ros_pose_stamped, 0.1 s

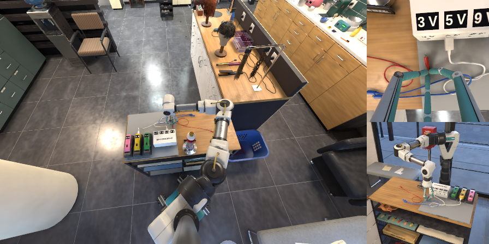R 530 -357 26, -4 0 -100, 93 37 -3, 4, tips 0 -5 199, 8 5 200, -9 4 199. Base. Head -42 60. Camera 50 -54 1027, 37 -33 -87, -67 -74 0
pose: {position: {x: 0.5296, y: -0.3574, z: 0.0264}, orientation: {x: -0.563, y: -0.826, z: 0.010, w: 0.016}}
gripper: {position: 0.0037}
thumb: {thumb_x: 0.0000, thumb_y: -0.0048, thumb_z: 0.1995}
index: {index_x: 0.0084, index_y: 0.0050, index_z: 0.1996}
middle: {middle_x: -0.0091, middle_y: 0.0043, middle_z: 0.1994}
base: {forward: 0.0000, left: 0.0000, turn_left: 0.000}
head: {pan: -0.734, tilt: 1.048}

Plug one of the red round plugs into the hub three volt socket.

pose: {position: {x: 0.5295, y: -0.3574, z: 0.0259}, orientation: {x: -0.564, y: -0.826, z: 0.010, w: 0.016}}
gripper: {position: 0.0258}
thumb: {thumb_x: 0.0000, thumb_y: -0.0208, thumb_z: 0.1995}
index: {index_x: 0.0174, index_y: 0.0100, index_z: 0.1996}
middle: {middle_x: -0.0181, middle_y: 0.0103, middle_z: 0.1994}
base: {forward: 0.0000, left: 0.0001, turn_left: 0.000}
head: {pan: -0.733, tilt: 1.048}
